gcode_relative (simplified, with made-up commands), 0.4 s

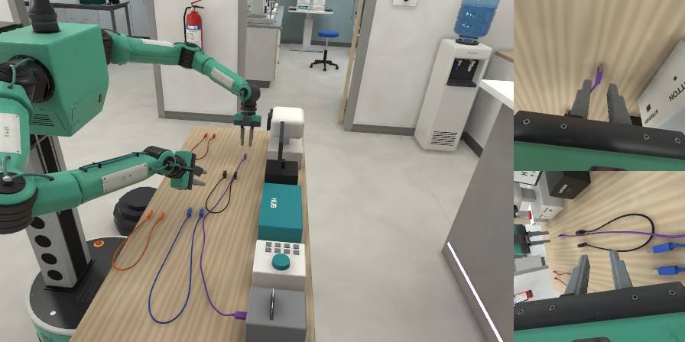R 546 -142 947, 41 65 -64, -1 -70 -71, 29. L 651 255 882, -1 -35 -94, 100 -3 0, 23. Base. Camera 775 -1108 1573, -5 85 -52, 100 8 4

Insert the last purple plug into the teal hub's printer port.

T2 G91 G1 X-0.8 Y-1.7 Z-20.8
